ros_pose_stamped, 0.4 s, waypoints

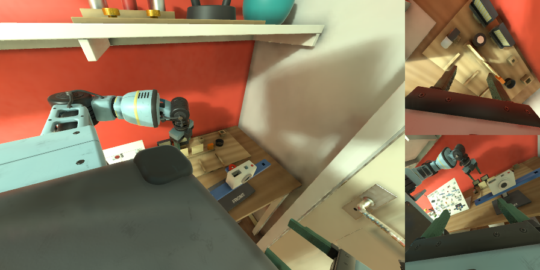R 298 23 269, 0 98 -22, 94 -8 -33, 110. L 349 505 174, 10 19 -98, 95 29 15, 70. Base. Head 51 39. Camera 113 67 615, 49 61 -63, 78 -63 0
right_pose: {position: {x: 0.2985, y: 0.0231, z: 0.2685}, orientation: {x: -0.640, y: -0.449, z: -0.359, w: 0.511}}
right_gripper: {position: 0.1100}
left_pose: {position: {x: 0.3493, y: 0.5051, z: 0.1739}, orientation: {x: -0.586, y: -0.803, z: -0.106, w: 0.017}}
left_gripper: {position: 0.0699}
base: {forward: 0.0000, left: 0.0000, turn_left: 0.000}
head: {pan: 0.889, tilt: 0.676}

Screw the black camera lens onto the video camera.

right_pose: {position: {x: 0.2987, y: 0.0231, z: 0.2685}, orientation: {x: -0.640, y: -0.449, z: -0.359, w: 0.511}}
left_pose: {position: {x: 0.3515, y: 0.5788, z: 0.1074}, orientation: {x: -0.703, y: -0.694, z: -0.110, w: 0.112}}
left_gripper: {position: 0.0705}
